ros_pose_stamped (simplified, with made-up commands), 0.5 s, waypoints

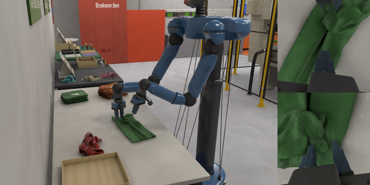R 591 -117 40, -5 -1 -100, 95 31 -5, 34. L 530 16 125, 19 -32 -93, -93 -35 -7, 0. Base. Camera 1165 1528 800, -38 -87 -31, -91 40 0
right_pose: {position: {x: 0.5915, y: -0.1173, z: 0.0404}, orientation: {x: -0.587, y: -0.809, z: 0.021, w: 0.016}}
right_gripper: {position: 0.0341}
left_pose: {position: {x: 0.5302, y: 0.0164, z: 0.1248}, orientation: {x: 0.803, y: -0.564, z: 0.173, w: 0.078}}
left_gripper: {position: 0.0000}
base: {forward: 0.0000, left: 0.0000, turn_left: 0.000}

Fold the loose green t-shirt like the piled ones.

right_pose: {position: {x: 0.5890, y: -0.1160, z: 0.0250}, orientation: {x: -0.587, y: -0.809, z: 0.024, w: 0.016}}
right_gripper: {position: 0.0241}
left_pose: {position: {x: 0.5302, y: 0.0163, z: 0.1249}, orientation: {x: 0.803, y: -0.564, z: 0.173, w: 0.078}}
